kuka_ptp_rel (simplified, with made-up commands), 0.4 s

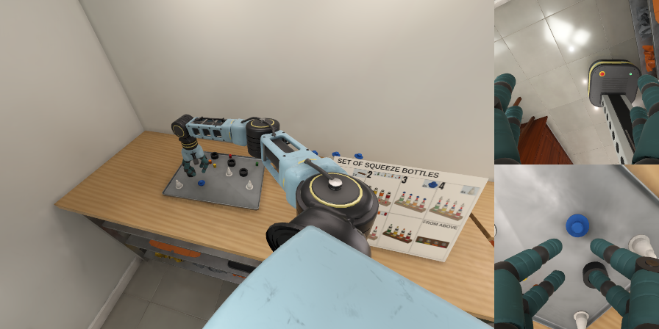R joints 76 43 -83 57 83 -82 -48, 584 -357 88, -1 0 -100, 48 88 0, 26, tips 19 -21 131, 19 21 131, -19 21 131, -19 -20 131. L joints 105 70 -94 103 -83 98 -57, 455 343 264, 0 0 -100, 0 -100 0, 112, tips 19 66 131, 19 -66 131, -19 -66 131, -19 66 131. Torso joints 780. Base. Head -54 44. Camera 103 -65 624, 41 -58 -70, -81 -58 0

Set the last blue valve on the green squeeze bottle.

R: PTP_REL {A1 -0.22, A2 -0.34, A3 0.04, A4 -0.35, A5 -0.13, A6 0.17, A7 0.00}
R: GRIP(26.2)
L: PTP_REL {A1 -0.07, A2 -0.06, A3 -0.04, A4 -0.24, A5 -0.02, A6 -0.06, A7 -0.18}
